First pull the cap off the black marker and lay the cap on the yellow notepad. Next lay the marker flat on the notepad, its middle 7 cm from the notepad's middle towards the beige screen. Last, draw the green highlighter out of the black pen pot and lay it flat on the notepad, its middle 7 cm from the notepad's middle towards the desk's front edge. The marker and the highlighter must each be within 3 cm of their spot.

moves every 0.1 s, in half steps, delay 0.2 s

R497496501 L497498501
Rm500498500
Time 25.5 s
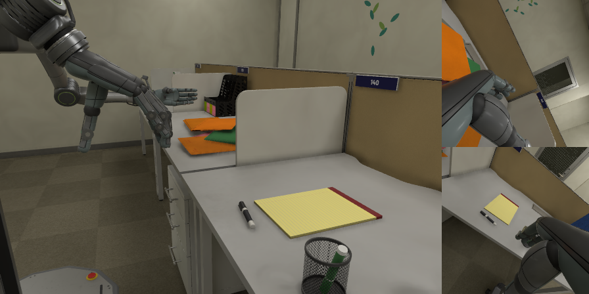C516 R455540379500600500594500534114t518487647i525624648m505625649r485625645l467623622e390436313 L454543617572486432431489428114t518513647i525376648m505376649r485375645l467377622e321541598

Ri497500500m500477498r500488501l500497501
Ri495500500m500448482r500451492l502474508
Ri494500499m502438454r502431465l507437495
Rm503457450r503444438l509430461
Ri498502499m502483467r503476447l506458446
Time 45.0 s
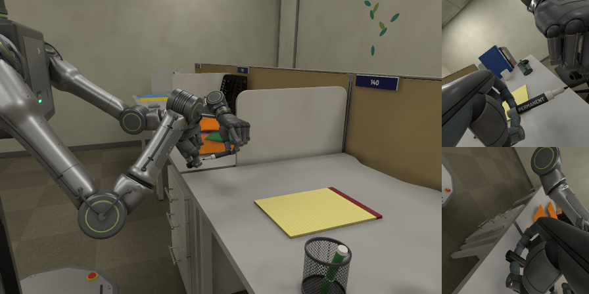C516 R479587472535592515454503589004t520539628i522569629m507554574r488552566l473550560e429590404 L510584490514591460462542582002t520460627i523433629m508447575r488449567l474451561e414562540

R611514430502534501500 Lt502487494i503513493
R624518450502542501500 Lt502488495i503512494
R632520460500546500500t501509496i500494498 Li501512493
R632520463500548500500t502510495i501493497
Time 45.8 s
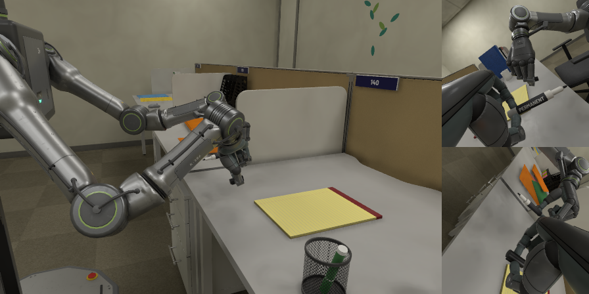C516 R514592450535593503489501599004t520539628i522569629m507554574r488552566l473550560e438577385 L510584490514591461462542582003t521461628i522434629m508447575r488449567l474451561e414562540

R635522467499550497500i501491496
R635520469499550497500
R634520468501548498500
R630518471501546498500
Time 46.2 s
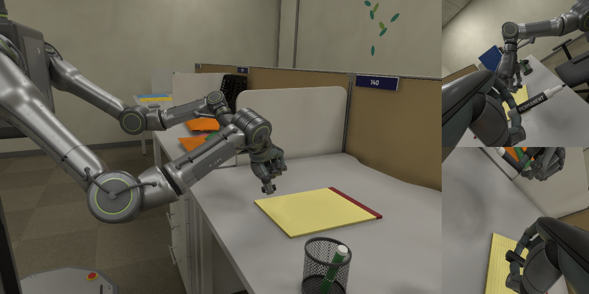C516 R537596443534594494516500599004t520539628i522569629m507554574r488552566l473550560e445572389 L510584490514591461462542582003t521461628i522434630m508447575r488449567l474451561e414562540

R624518472499544497500
R610518475499540497500
R597518480499536497500
R572524485499528497500
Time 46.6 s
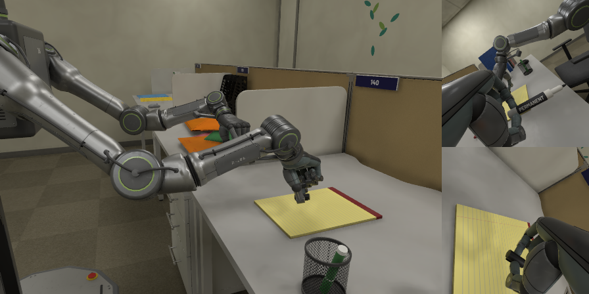C516 R559600437530594486542500591004t520539628i522569629m507554574r488552566l473550560e455562398 L510584490514591461462542582003t521461628i522434630m508447575r488449567l474451561e414562540

R545528494498518496500
R520536499
R506538502
R498534503t501506497i501495498
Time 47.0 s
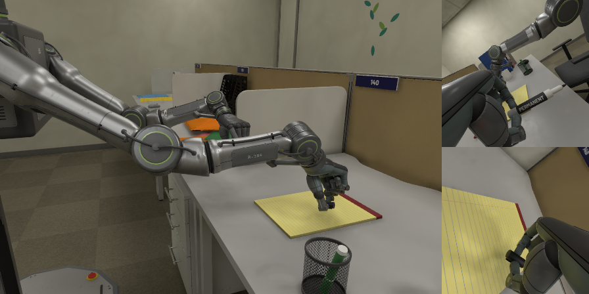C516 R573605433527594481557500582004t520539628i522569629m507554574r488552566l473550560e463552406 L510584490514591461462542582003t521461628i522434630m508447575r488449567l474451561e414562540

R497522505t501500500i500499500
Rt500499500i500501500
hold
Rt500499500i500501500
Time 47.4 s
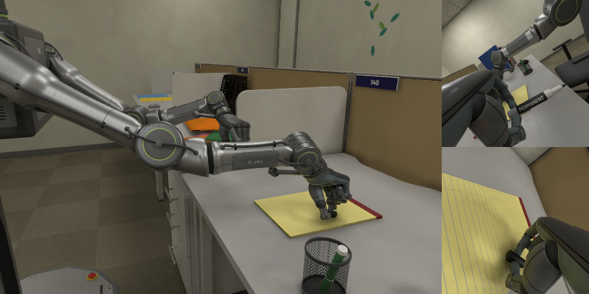C516 R575611433528594480558500581005t520538628i522569629m507554574r488552566l473550560e464551409 L510584490514591461462542582003t521461628i522434630m508447575r488449567l474451561e414562540

R494498501i500501500
Rt500495500i499506500m500500501r500500501l500500501
Rt500491501i499509500m500499506r500500504l500499502
Rt500490500i499509500m500498509r500497507l501498506
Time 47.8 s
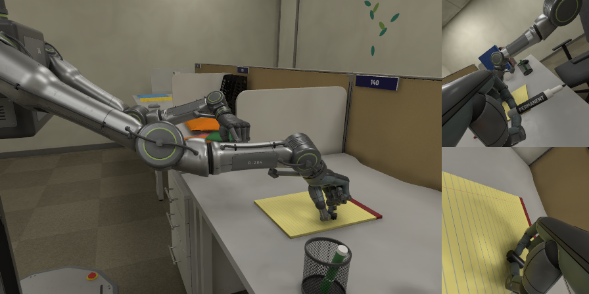C516 R575611433528594480558500582007t520537628i522571629m507554574r488552566l473550560e464551409 L510584490514591461462542582003t521461628i522434630m508447575r488449567l474451561e414562540

Rt500492499i499507500m500498509r500497508l501499504
Ri499503500m500500507l501498506
Rt500499500m500501505r500499505l501498506
Rt500504501i500500501l501499504
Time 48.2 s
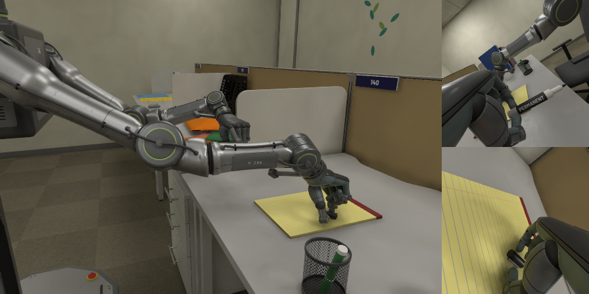C516 R575611433528594480558500582021t520527628i520581629m507551583r488549574l474548565e464551409 L510584490514591461462542582003t521461628i522434630m508447575r488449567l474451561e414562540

Rm500500501
R494494501t500501500
R492494502t500503499i500496499m500500499r500500499l500500499
Rt500505498i501494498m500500496r500500496l501500497
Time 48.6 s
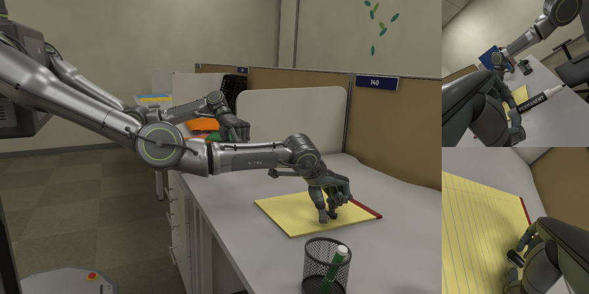C516 R575611433528594480558500582020t520528628i520581629m507552588r488548578l475546571e464552409 L510584490514591461462542582003t521461628i522434630m508447575r488449567l474451561e414562540

Rt500506498i501494498
Rt500500501i499503501m500500502r500500502l500500502
Ri499505502m500500503r500500503l500500502
Rt500497501l500500502
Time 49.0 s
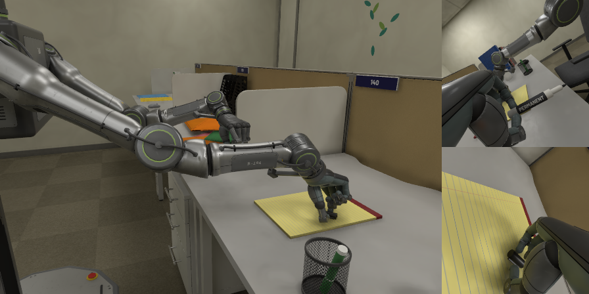C516 R574611433528594480558500582013t520533626i521576628m508552585r488548575l475546568e463552409 L510584490514591461462542582003t521461628i522434630m508447575r488449567l474451561e414562540

R496492502t500498500i500502500m500500501r500500501
R494468501t500497500i500503500
R491442503i500502500
R473430508501494498500
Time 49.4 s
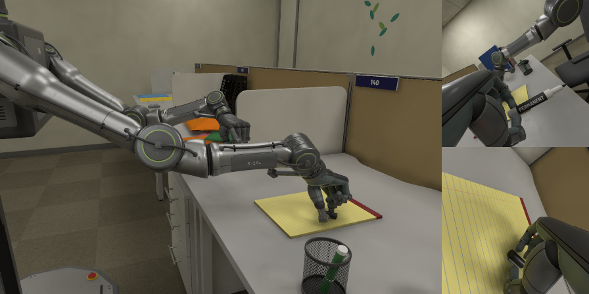C516 R574611433528594480558500582018t520531628i520581630m508552588r488548578l474546571e463552409 L510584490514591461462542582003t521461628i522434630m508447575r488449567l474451561e414562540

R456432516501486496500
R435440522500478493500
R416450529498472492500
R398458535499466490500
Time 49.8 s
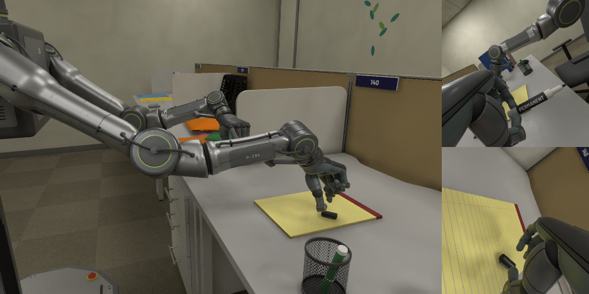C516 R571602434530593481556499583021t520529628i520583630m508552588r488548579l474546571e461555404 L510584490514591460462542582003t521461628i522434630m508447575r488449567l474451561e414562540

R383462543499460490500
R374462546499456487500
R368460547499454487500
R365460548499454487500
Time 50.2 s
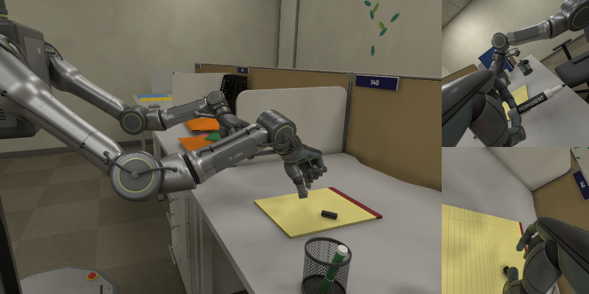C516 R557594440539591486540497592021t520529628i520583630m508552588r488548579l474546571e452566396 L510584490514591460462542582003t521461628i522434630m508447575r488449567l474451561e414562540

R365460548499454487500
R368460547501452488500
R368460547501452488500
R368460547499452487500
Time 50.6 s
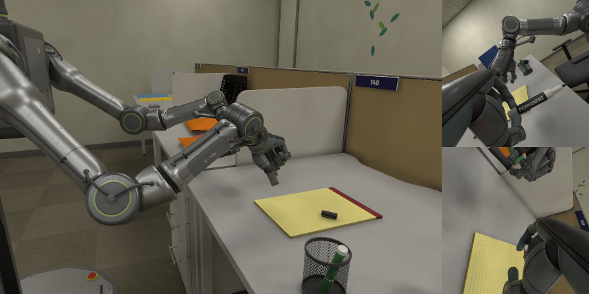C516 R536588448549587496515496599021t520529628i520583630m508552588r488548579l474546571e442575388 L510584490514591460462542582003t521461628i522434630m508447575r488449567l474451561e414562540

R368460547499452487500
R370460548499454487500
R374464556499456490500
R382468566499458490500
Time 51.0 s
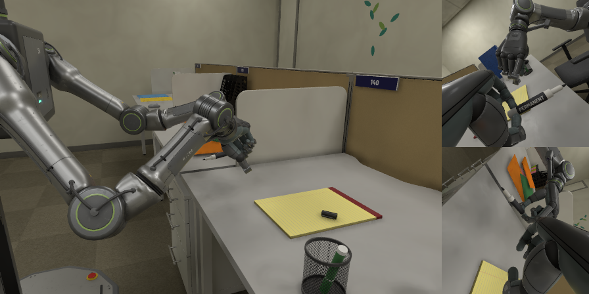C516 R515581456556583510488496599021t520529628i520583630m508552588r488548579l474546571e435580384 L510584490514591460462542582003t521461628i522434630m508447575r488449567l474451561e414562540

R404480588500468493500
R429492607499478494500
R454500609
R472504594500494500500 L496498502
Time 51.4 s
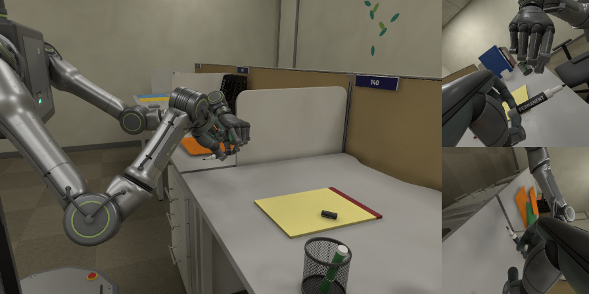C516 R496576467557579522466499594021t520529628i520583630m508552588r488548579l474546571e432585389 L510584490514591461462542582003t521461628i522434630m508447575r488449567l474451561e414562540

R484502561
hold
R495498511
hold
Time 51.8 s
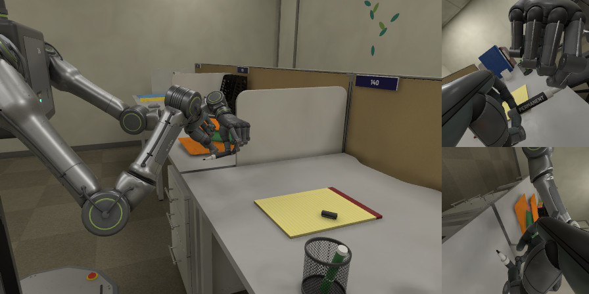C516 R491577483557578525461499592021t520529628i520583630m508552588r488548579l474546571e430591409 L510584490514591460462542582003t521461628i522434630m508447575r488449567l474451561e414562540

hold
hold
hold
R497498501
R500500500
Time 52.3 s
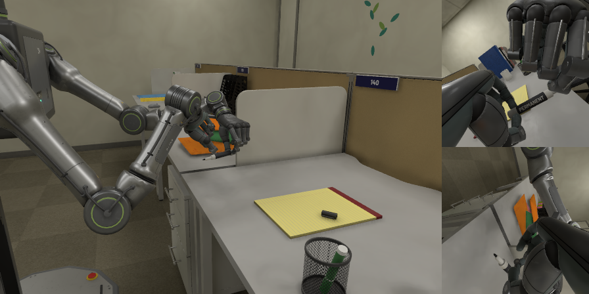C516 R491577484557578525461499592021t520529628i520583630m508552588r488548579l474546571e429591411 L510584490514591461462542582003t521461628i522434630m508447575r488449567l474451561e414562540

hold
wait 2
R512516503498492503500t500501500i500499500
R527532506497486505500t500502500i500498500
R535540509t501505499i501495499m500500498r500500498l500500498
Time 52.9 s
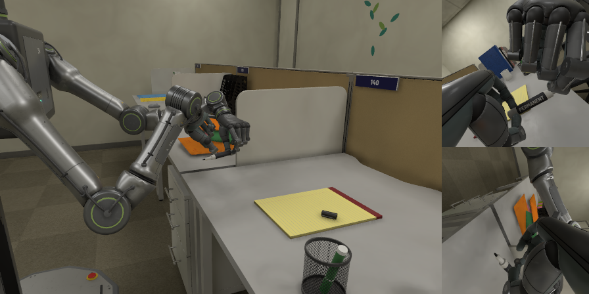C516 R491577484557578525461499592021t520529628i520583630m508552588r488548579l474546571e429591411 L510584490514591461462542582003t521461628i522434630m508447575r488449567l474451561e414562540

R529538510499492502500t500502500i500498500m500500501r501500500l501500500
R518526509t500503500i500496500m500500501r500500501
R507512504500498500500i500496501r500500501l500500501
Rt500503500i500495500
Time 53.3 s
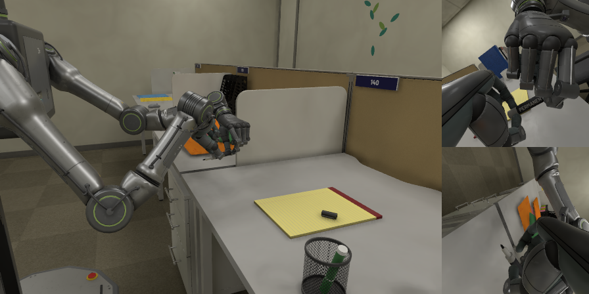C516 R496583485553580527455499589015t520532628i521579629m508552587r488548578l475546570e431590411 L510584490514591461462542582003t521461628i522434630m508447575r488449567l474451561e414562540

Rt501503500i501495500
Ri501495500
Rt500503500i500495500
Rt500503500i501495500
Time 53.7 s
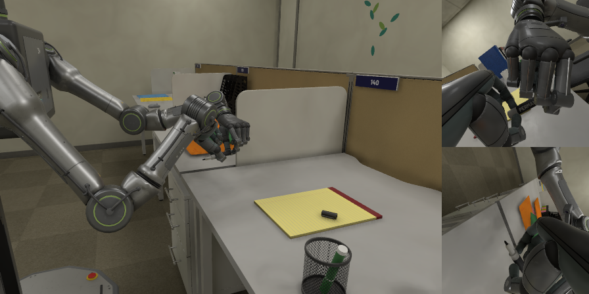C516 R497585486553580528454499589010t520535628i521574630m508552588r488548579l474546571e431590411 L510584490514591461462542582003t521461628i522434630m508447575r488449567l474451561e414562540

Rt500503500i501495500
Rt500499500i500499500
Rt500503498i500496497m500500498r500500499l501500499 Lt500489495
Rt501507496i501493495m500500496r500500496l501501497 Lt500494497i501506497
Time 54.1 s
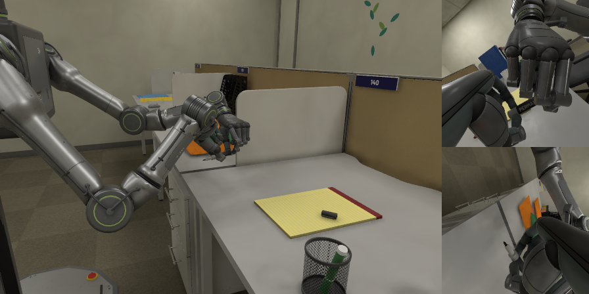C516 R497585486553580528454499589004t521538628i522569630m508552588r488548579l474546571e431590411 L510584490514591461462542582003t522461628i522434630m508447575r488449567l474451561e414562540

Rt501510495i502491494 L499496502t501500500i500501500
Rt501509496i502491495m500500496r500500496l501501497 Lt500501500i500499500
Rt501510497i502490496m500500496r500500497l501501497
Rt501508498i501492497m500500496r500500497 Lt500500499i500499499
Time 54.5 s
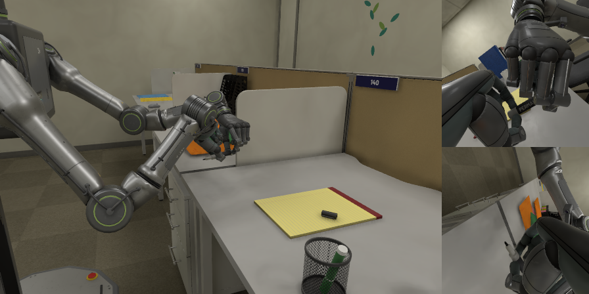C516 R497585486553580528455499589003t521539627i522567629m508552585r488548576l475547568e431590411 L510584490514591461462542582004t522462628i522433630m508447575r488449567l474451561e414562540

Rt500505499i500495499m500500496r500500497l500500497 Lt500501500
Rt500504499i500496498m500500496r500501497l500500497 Lt500505500i499495499m500500501r500500501
Rm500500496r500501497 Lt499509502i499488500m500501506r500500504l501502503
Rt501504498r499501497l500501498 Lt498509501i498487500m500501507r500501505l501502507
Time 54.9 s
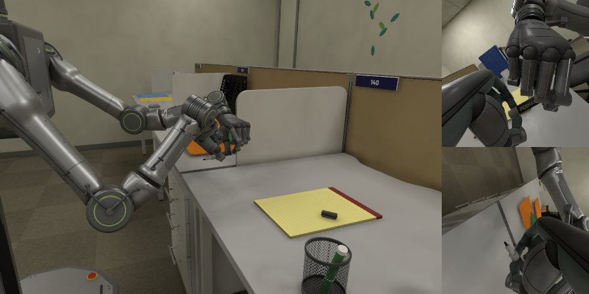C516 R497585486553580528454499589003t521539628i522567630m508552580r489548572l475548565e431590411 L510584490514591461462542582006t522463628i522431629m508447575r488449567l474451561e414562540

Rm500501498l500501498 Lt499504499i499492500m500500507r500504505l501502506
Rr500501498 L496494502t500499499i500498500m500500507r500503505l500501502
L492478509t499502499i499497500m500500506r500499504l500500502
R499498497 L488460518t499504500i499495500r500499504l500500502
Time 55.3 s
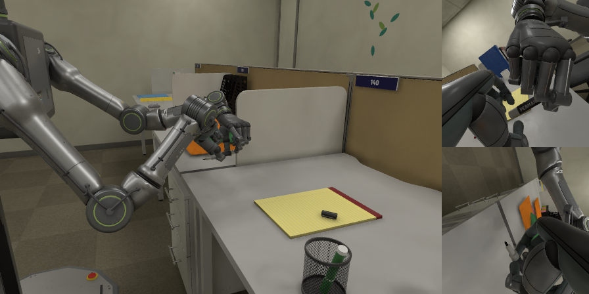C516 R497585486553580528454499589003t521539628i522568630m508552576r488549568l475549562e431590411 L510584490514591461462542582022t520473629i520418629m508448582r488451572l475453567e414562540

R512500474m500501499r499502499l500501500 L485446531t499503500
R528502447500502500500 L481442540i500498500l500500502
R553508423500508500500 L481444543r500501501
R578514415501516503500 L482450538
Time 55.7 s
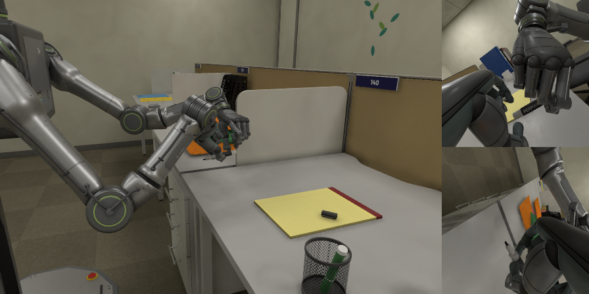C516 R497585485553580528454499589004t521539628i522568630m508553575r488550567l474549561e431590410 L509579492514591461462542582027t520475628i519413629m508448588r488451577l474453569e414562542

R601522430499532504500 L488466528l501500501
R619528454499548504500
R629534475499558504500t501506498i501495497 L496492507
R634536486499564504500t501507498i501493497
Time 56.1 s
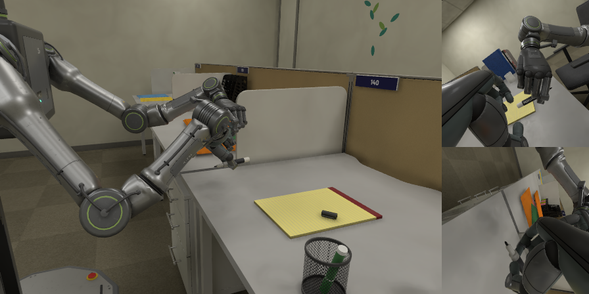C516 R509587472553581524462498592004t521539628i522568630m508554574r488551567l474550561e435585397 L506571499515591461462542582027t519475628i520413629m508448588r488452578l474453571e414562546

R635536491498566503500t501508497
R636534494498566503500t501509496i502492496
R636534494498566503500t501510496i502491495
R634534493498566503500i502490495
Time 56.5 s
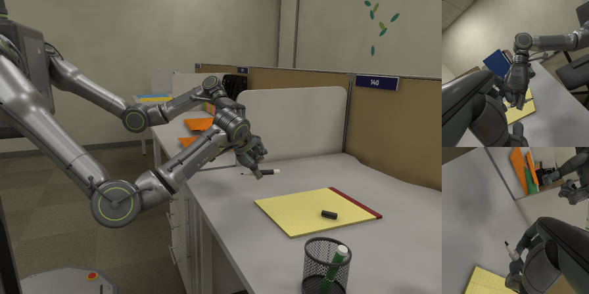C516 R531594467555584505495498600004t521539628i522567630m508554574r488551567l474550561e440581402 L506570499514591461462542582027t519475628i520413629m508448588r488452578l475453571e414562547

R621534494499560502500t501511496i502489495
R603534496497550501500
R569536500498534499500
R539538502498520499500
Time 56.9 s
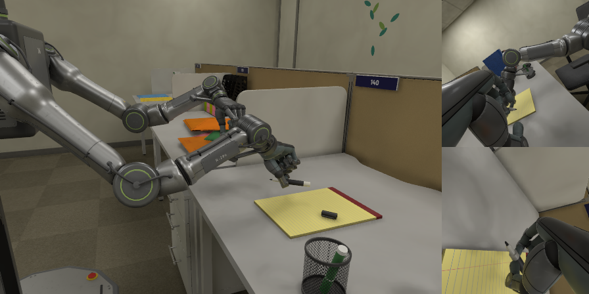C516 R554600464549586485531499595003t521540627i523567630m508554574r488551567l474550561e448574414 L506570499514591461462542582027t519475628i520413629m508448588r488452578l475453571e414562547

R515540503499510497500
R503538502t501508497i500492496
R497528505t501503499i500497499
R495516504t500499500i501500500
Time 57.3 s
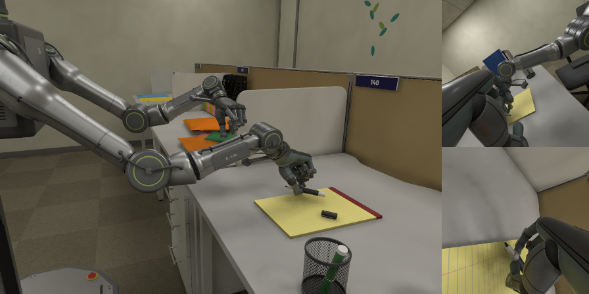C516 R564607463545586477546500589003t521540627i524567630m508554574r488551567l474550561e452570420 L506570499514591461462542582027t519475628i520413629m508448588r488452578l475453571e414562547

R496506502i501500500
Ri500501500
Rt500500499i500502500
Rt500498499i500504500
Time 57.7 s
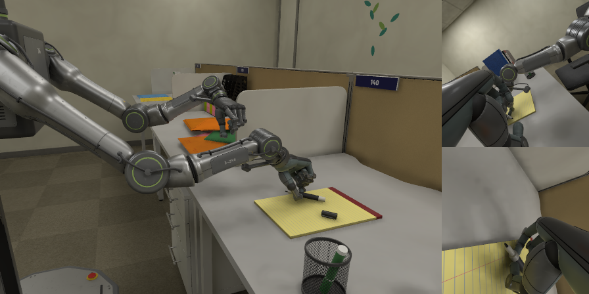C516 R564610463546586477546499589005t520538628i524568630m508554574r488551567l474550561e451571421 L506570499514591461462542582027t519475628i520413629m508448588r488452578l475453571e414562547

Rt500493500i499510501m500499504r500499502l500498502
Rt499489500i497515500m500498508r500499504l500499503
Rt500493501i497516501m500498509r500499504l501498507
Rt500499500i497512500m500499508r500498507l501499504
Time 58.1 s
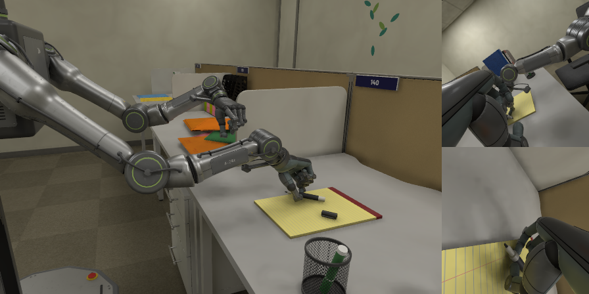C516 R564611463546586477546499589010t520535627i524571629m508554575r488551567l474549561e451571421 L506570499514591461462542582027t519475628i520413629m508448588r488452578l475453571e414562547

Rt500503500i496507500m500500505l500500503
Ri498498500m500500504r500499506l501499504
R496484502i500496500m500500501r500500503l501499503
R497456501t501505499i501492499m500500497r500501498l501500499
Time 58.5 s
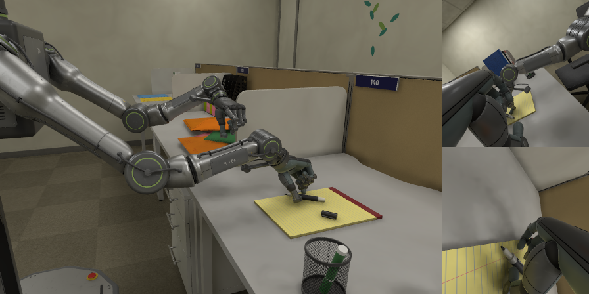C516 R564611463546586477546499589022t520529627i519587629m508551586r488548575l474548567e451571421 L506570499514591461462542582027t519475628i520413629m508448588r488452578l475453571e414562547

R496428488500502500500i501494498r500500496
R495410468499504497500t500496501i500501501m500500502r500500502l500500502
R490412438499508497500r500500502l500500502
R489424409499510497500r500500503l500500502
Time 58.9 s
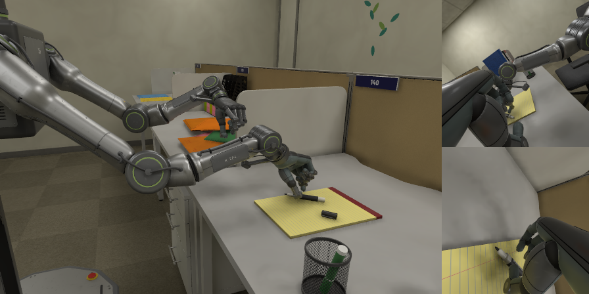C516 R564606463546586477546499589014t520534627i521580628m508552585r488548575l475547568e452570420 L506570499514591461462542582027t519475628i520413629m508448588r488452578l475453571e414562547

R487436389499512497500
R487440379499514494500l501499501
R486442376499514494500
R486442376499514494500
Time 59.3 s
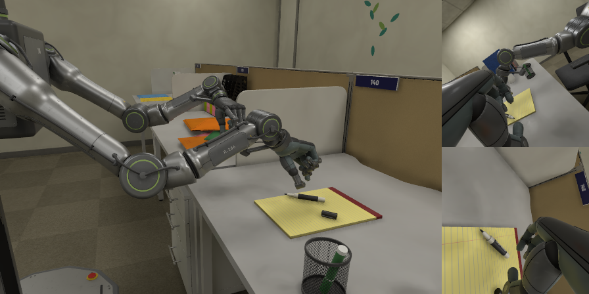C516 R562593450546585474551499586022t520528628i520583630m508552588r488548578l474547570e452570409 L506570499514591460462542582027t519475628i520413629m508448588r488452578l475453571e414562547

R486444376499514494500
R486446373499516494500
R486450373499516494500
R485456370498516496500
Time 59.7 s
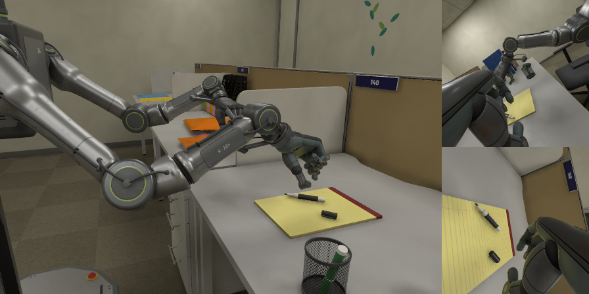C516 R560584429547583470557497582022t520528628i520583630m508552588r488548579l475546571e450568392 L506570499514591460462542582027t519475628i520413629m508448588r488452578l475453571e414562547

R486464369499514494500
R486470366499514494500
R486478366499516494500
R484484365499516494500
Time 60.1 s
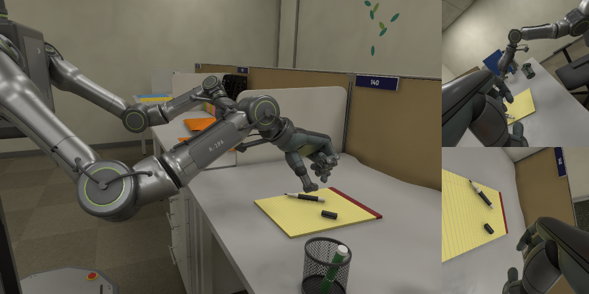C516 R558577408547582466564496577022t520528628i520583630m508552588r488548579l475546571e446563374 L506570499514591460462542582027t519475628i520413629m508448588r488452578l475453571e414562547

R484492365499516494500
R484498365499516494500
R484502365499516494500
R486504366499516494500
